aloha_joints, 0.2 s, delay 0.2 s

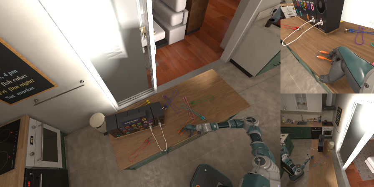R joints 35 66 -57 109 -132 32 -110, 536 -190 864, 9 55 -83, 99 -16 0, 49, tips 15 3 124, 15 91 125, 6 43 74, -10 40 66, -21 39 60. Torso joints 708. Base. Camera 549 236 2213, 41 -35 -84, -79 -59 -14
[0.610, 1.156, -0.994, 1.895, -2.296, 0.559, -1.926, 0.51, 0.015, 0.003, 0.124, 0.015, 0.091, 0.125, 0.006, 0.043, 0.074, -0.010, 0.040, 0.066, -0.021, 0.039, 0.060, 0.708, 0.000, 0.000, 0.000]

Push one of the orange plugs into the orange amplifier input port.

[0.649, 1.084, -0.995, 1.858, -2.310, 0.615, -1.932, 0.51, 0.016, 0.003, 0.124, 0.015, 0.090, 0.125, 0.006, 0.043, 0.074, -0.010, 0.040, 0.066, -0.021, 0.039, 0.060, 0.708, 0.000, 0.000, 0.000]
